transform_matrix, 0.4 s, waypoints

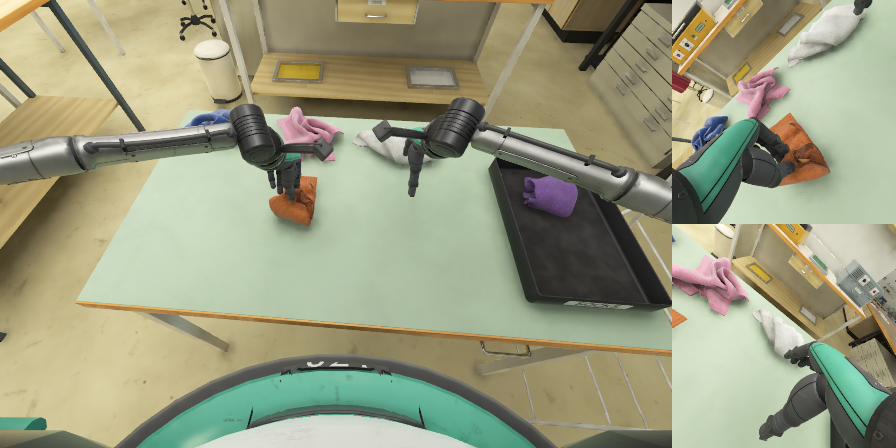R 527 -164 916, 0 0 -100, 100 -8 0, 96, tips 15 -12 123, 21 106 124, 4 106 126, -13 107 122, -27 102 103. L 487 97 889, -18 3 -98, -97 14 19, 1, tips 16 -38 124, 21 -55 127, 4 -53 125, -12 -47 122, -27 -49 109. Base. Head 0 54. Camera 93 0 1371, 54 0 -84, 0 -100 0
right matrix: 0.080 0.997 0.001 0.527 0.997 -0.080 0.002 -0.164 0.002 0.001 -1.000 0.916; gripper: 0.096; thumb: 0.015 -0.012 0.123; index: 0.021 0.106 0.124; middle: 0.004 0.106 0.126; ring: -0.013 0.107 0.122; little: -0.027 0.102 0.103
left matrix: -0.147 -0.972 -0.184 0.487 -0.989 0.144 0.028 0.097 0.000 0.186 -0.983 0.889; gripper: 0.001; thumb: 0.016 -0.038 0.124; index: 0.021 -0.055 0.127; middle: 0.004 -0.053 0.125; ring: -0.012 -0.047 0.122; little: -0.027 -0.049 0.109
base: 0.000 0.000 0.000
head: 0.000 0.949

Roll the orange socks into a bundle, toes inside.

right index: 0.021 0.106 0.125; ring: -0.012 0.106 0.122; little: -0.028 0.105 0.102
left matrix: -0.131 -0.946 -0.296 0.522 -0.991 0.125 0.038 0.092 0.001 0.298 -0.954 0.882; gripper: 0.000; thumb: 0.020 -0.078 0.102; index: 0.019 -0.029 0.114; middle: 0.005 -0.044 0.120
